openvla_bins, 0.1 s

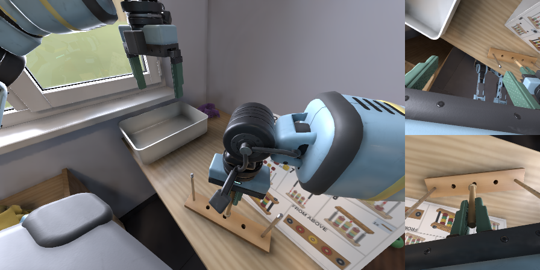R 72 157 337, 0 78 63, -94 -21 27, 11. L -108 -117 335, 0 78 63, 88 30 -37, 110. Base. Head 28 39. Camera 1236, 0 -78 -63

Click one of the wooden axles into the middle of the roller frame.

128 129 130 128 127 129 15 128 128 128 128 128 128 255 128 128 128 128 128
